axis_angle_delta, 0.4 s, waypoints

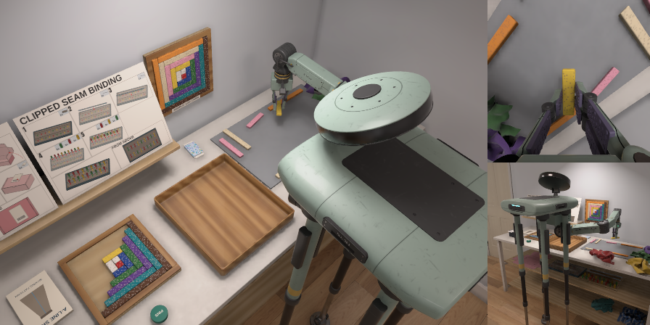R 710 -301 119, 1 -1 -100, 62 78 0, 21. Base. Camera -230 635 1203, 52 -42 -74, -61 -79 2

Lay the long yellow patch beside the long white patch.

position: -3.4 15.1 0.0; rotation: 0.08 0.06 1.00 7.2; gripper: 1.1
